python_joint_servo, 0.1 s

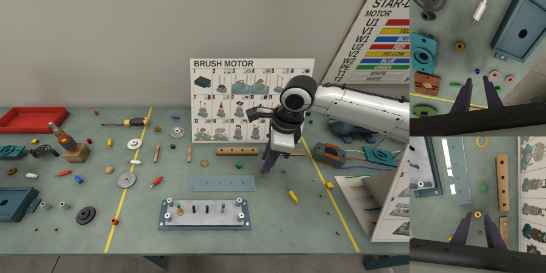R joints 77 43 -85 100 80 -87 -18, 462 -196 56, 0 0 -100, 97 -26 0, 34. L joints 87 70 -106 55 78 -81 -72, 394 712 58, -19 32 -93, -86 -50 0, 29. Torso joints 383. Base. Head 0 48. Camera 149 0 530, 67 0 -74, 0 -100 0
right.servo_j([1.337, 0.751, -1.491, 1.753, 1.393, -1.522, -0.309])
right.gripper.move(0.034)
left.servo_j([1.516, 1.229, -1.844, 0.959, 1.367, -1.406, -1.250])
left.gripper.move(0.029)
torso.move(0.383)
base.move(0.000, 0.000, 0.000)
head.move(0.000, 0.839)

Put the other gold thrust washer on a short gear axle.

right.servo_j([1.333, 0.754, -1.494, 1.748, 1.383, -1.517, -0.315])
